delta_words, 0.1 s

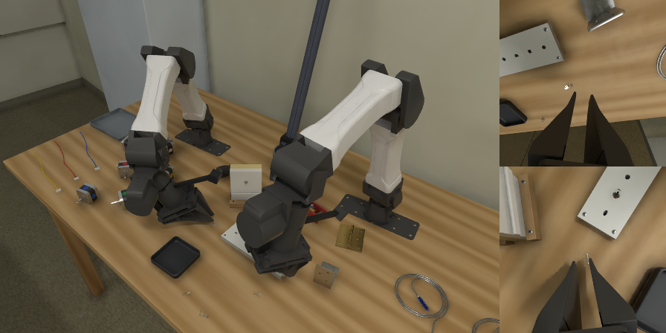R -105 644 617, 46 89 1, 4 -1 -100, 18. L 73 580 416, -18 98 -4, 37 3 -93, 18. Camera 676, 0 62 78, 100 1 0

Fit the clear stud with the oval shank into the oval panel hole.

R left 1 down 2 near 1 tipaway 0 L open 1
